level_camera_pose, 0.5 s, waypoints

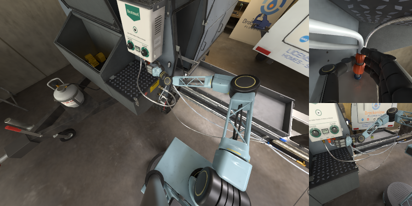R -48 621 799, -63 -3 78, -78 5 -63, 18, tips 0 -23 174, 30 7 176, 0 18 179, -30 21 178. Base. Camera 1853, 0 86 51, 100 0 0
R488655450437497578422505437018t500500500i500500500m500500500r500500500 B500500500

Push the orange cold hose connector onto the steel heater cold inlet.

R489654450437496578422506437003t500534483i500484493m500477490r500481493
